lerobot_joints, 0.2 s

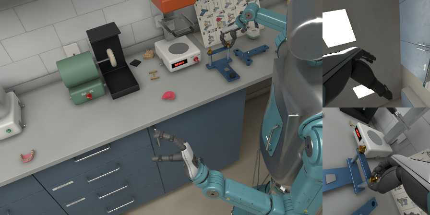R joints -46 47 66 108 64 -68 3, 251 -637 1020, -1 -1 -100, 90 -43 -1, 17, tips 15 31 124, 24 63 126, 6 63 125. L joints 4 7 -2 119 3 21 -2, 498 217 1237, 97 -6 22, 23 9 -97, 96, tips 15 12 123, 21 -106 124, 4 -106 125. Torso joints 386. Base. Camera 328 694 1899, 19 -68 -71, -98 -13 -14
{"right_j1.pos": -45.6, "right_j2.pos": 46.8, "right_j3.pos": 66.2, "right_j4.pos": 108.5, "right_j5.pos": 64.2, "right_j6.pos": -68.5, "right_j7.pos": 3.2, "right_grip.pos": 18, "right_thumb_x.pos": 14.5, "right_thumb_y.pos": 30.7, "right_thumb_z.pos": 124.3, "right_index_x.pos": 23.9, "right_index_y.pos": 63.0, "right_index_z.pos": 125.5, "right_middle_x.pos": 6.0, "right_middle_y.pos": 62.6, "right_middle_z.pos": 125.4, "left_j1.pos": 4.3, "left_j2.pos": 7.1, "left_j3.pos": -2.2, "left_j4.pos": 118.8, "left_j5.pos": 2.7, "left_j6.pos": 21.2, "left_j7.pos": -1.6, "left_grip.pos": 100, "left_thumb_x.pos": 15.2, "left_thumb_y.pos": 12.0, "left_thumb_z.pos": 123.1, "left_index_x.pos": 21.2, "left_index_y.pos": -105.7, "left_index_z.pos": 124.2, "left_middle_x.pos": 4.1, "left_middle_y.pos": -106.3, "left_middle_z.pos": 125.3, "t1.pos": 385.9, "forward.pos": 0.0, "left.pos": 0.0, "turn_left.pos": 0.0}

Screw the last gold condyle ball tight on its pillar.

{"right_j1.pos": -42.6, "right_j2.pos": 46.8, "right_j3.pos": 61.4, "right_j4.pos": 116.2, "right_j5.pos": 44.5, "right_j6.pos": -77.3, "right_j7.pos": 36.7, "right_grip.pos": 2, "right_thumb_x.pos": 16.3, "right_thumb_y.pos": 39.6, "right_thumb_z.pos": 121.3, "right_index_x.pos": 23.5, "right_index_y.pos": 57.3, "right_index_z.pos": 124.0, "right_middle_x.pos": 5.9, "right_middle_y.pos": 58.0, "right_middle_z.pos": 123.9, "left_j1.pos": 4.3, "left_j2.pos": 7.2, "left_j3.pos": -2.2, "left_j4.pos": 118.8, "left_j5.pos": 2.8, "left_j6.pos": 21.3, "left_j7.pos": -1.5, "left_grip.pos": 100, "left_thumb_x.pos": 15.2, "left_thumb_y.pos": 12.0, "left_thumb_z.pos": 123.1, "left_index_x.pos": 21.2, "left_index_y.pos": -105.7, "left_index_z.pos": 124.2, "left_middle_x.pos": 4.1, "left_middle_y.pos": -106.3, "left_middle_z.pos": 125.3, "t1.pos": 385.9, "forward.pos": 0.0, "left.pos": 0.3, "turn_left.pos": 0.0}
